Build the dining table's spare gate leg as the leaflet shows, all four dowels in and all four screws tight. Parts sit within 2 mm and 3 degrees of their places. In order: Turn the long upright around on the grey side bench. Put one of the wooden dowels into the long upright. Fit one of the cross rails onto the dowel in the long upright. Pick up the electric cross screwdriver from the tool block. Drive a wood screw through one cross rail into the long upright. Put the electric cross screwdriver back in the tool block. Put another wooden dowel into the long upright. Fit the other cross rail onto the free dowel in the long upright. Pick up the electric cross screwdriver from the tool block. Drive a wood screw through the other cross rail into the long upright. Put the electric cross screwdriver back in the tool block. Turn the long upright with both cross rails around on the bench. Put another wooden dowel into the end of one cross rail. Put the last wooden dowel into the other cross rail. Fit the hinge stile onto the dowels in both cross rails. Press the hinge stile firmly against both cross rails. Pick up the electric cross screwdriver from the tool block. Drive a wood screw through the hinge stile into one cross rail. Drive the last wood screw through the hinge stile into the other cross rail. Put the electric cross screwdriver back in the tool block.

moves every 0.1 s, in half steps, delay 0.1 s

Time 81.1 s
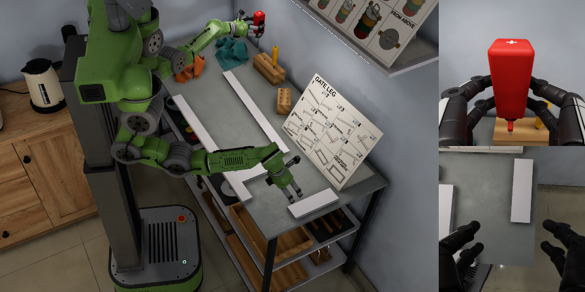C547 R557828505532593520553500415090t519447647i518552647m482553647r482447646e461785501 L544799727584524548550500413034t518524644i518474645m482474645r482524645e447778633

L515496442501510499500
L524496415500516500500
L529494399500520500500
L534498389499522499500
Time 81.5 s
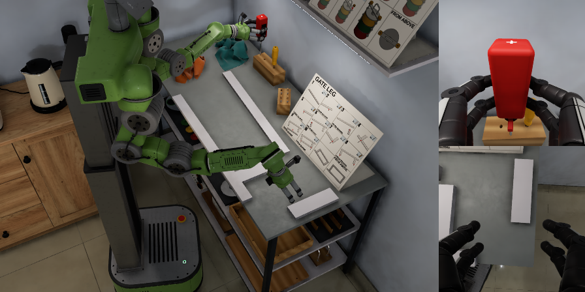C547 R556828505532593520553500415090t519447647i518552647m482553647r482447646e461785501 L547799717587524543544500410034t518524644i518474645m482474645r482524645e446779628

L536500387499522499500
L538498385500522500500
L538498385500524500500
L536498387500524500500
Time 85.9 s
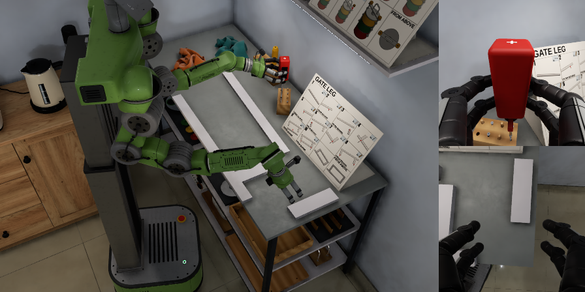C547 R556828504532593520553500415090t519447647i518552647m482553647r482447646e461784501 L566807649597524501501500400034t518524644i518474645m482474645r482524645e439788610

L499462499
L500460500
L500460500
L503460500
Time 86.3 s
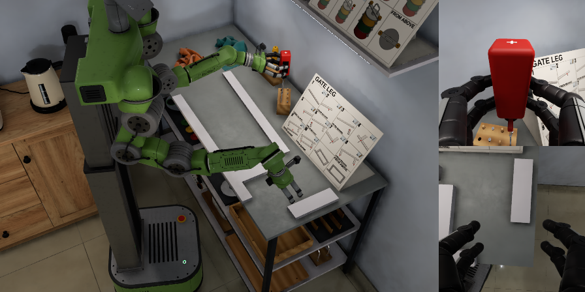C547 R557829504532593520553500415090t519447647i518552647m482553647r482447646e461784501 L567798649597524501501500400034t518524644i518474645m482474645r482524645e439784610

L506460500
L507462499
L507472499
L504482499
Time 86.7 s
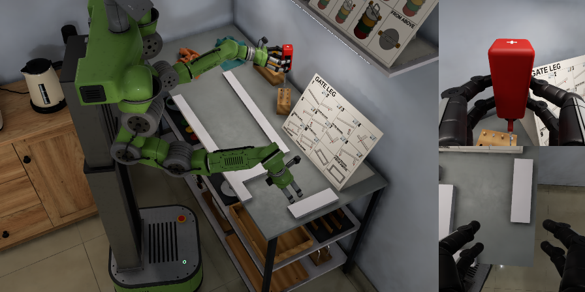C547 R556828504532593520553500415090t519447647i518552647m482553647r482447646e461784501 L568792649597524501501500400034t518524644i518474645m482474645r482524645e440782610

hold
Lt501456474m500559450
hold
hold
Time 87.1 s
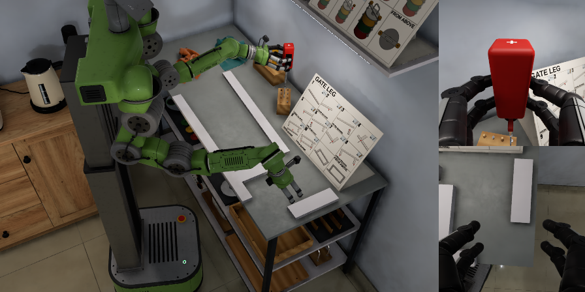C547 R556828504532593520553500415090t519447647i518552647m482553647r482447646e461784501 L569791649597524501501500400034t518524644i518474645m482474645r482525645e441781611

hold
R500500489501512507500t499498500i500503500m500503500r500497500 L500480492
R502500476501526513500e523498495 L506462480
R507498463502540517500e534492493 L517458457e509506495
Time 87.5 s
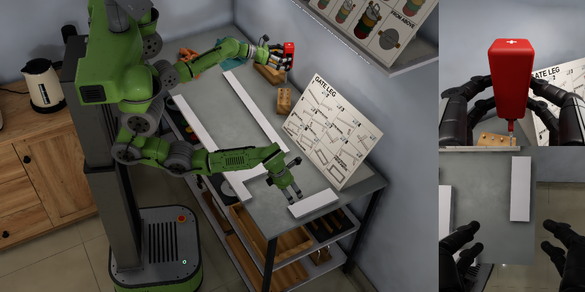C547 R557829503530594519548502412092t518446647i518554647m482554647r482446646e462784501 L569789649597523501501500400034t519524644i518474645m482474645r482525645e441781611

R507500458504548521500t500499500e540484490 L523468434503502500500e512516492
R509500454502552526500 L518480423507508502500
R507500452501556524500 L504488422514516503500
R506500451499556523500 L483494431521524505500
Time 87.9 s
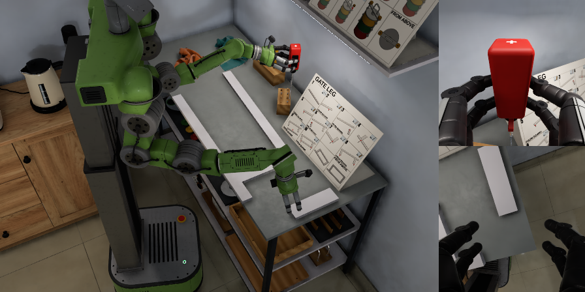C547 R559829494519597512514509401095t518445647i518555647m482555647r482445646e470781499 L574784635597525499498503400034t519524644i518474645m482474645r482525645e442782609

R503500451496556523500 L464496441527530505500
R503498453495556521500 L455496446530532505500
R503500456492554518500 L455496449531534504500
R501500463492544515500 L454496450531536504500
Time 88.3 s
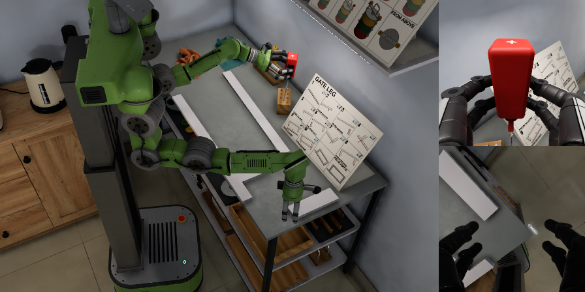C547 R560830482505600503467505406095t518445647i518555647m482555647r482445646e481773496 L566783621594531483475525406034t519524644i518474645m482474645r482525645e437783606

R501500472494534511500 L454498450531536504500
R499500501500500500500 L496502498500502500500
R499500501
hold
